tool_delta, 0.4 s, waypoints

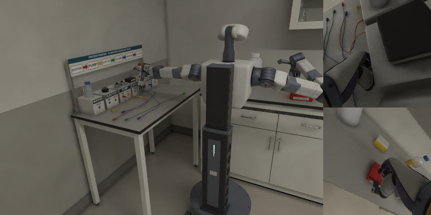R 933 484 1579, 0 100 0, 52 0 86, 13, tips 17 27 106, 17 67 108, 6 43 74, -10 40 66, -22 39 60. L -236 588 1979, -10 93 35, 32 -30 90, 0, tips 11 -38 104, 19 -58 107, 6 -45 63, -10 -43 56, -22 -42 50. Base. Camera 1546, -2 37 93, 100 6 0

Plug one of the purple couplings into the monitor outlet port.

R503500499500500500501t500500500i500500500m500500500r500500500l500500500 L495498498496499515500t511476482i506527478m500499499r500500500l501500500 B500500500
